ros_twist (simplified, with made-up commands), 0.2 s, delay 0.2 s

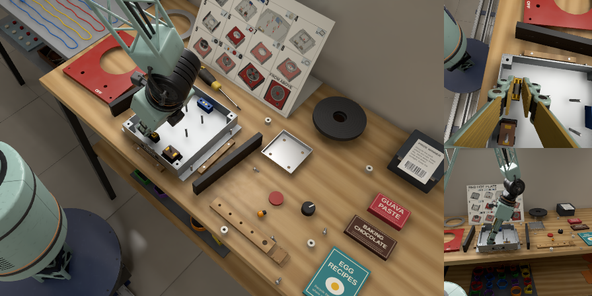R 133 -460 62, 32 28 -91, 66 -75 0, 17. Base. Camera -534 -585 947, 54 -6 -84, -12 -99 0

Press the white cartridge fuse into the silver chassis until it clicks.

twist: {linear: {x: -0.002, y: 0.001, z: 0.029}, angular: {x: 0.00, y: 0.00, z: 0.00}}
gripper: {position: 0.024}
cmd_vel: {linear: {x: 0.000, y: 0.000}, angular: {z: 0.00}}
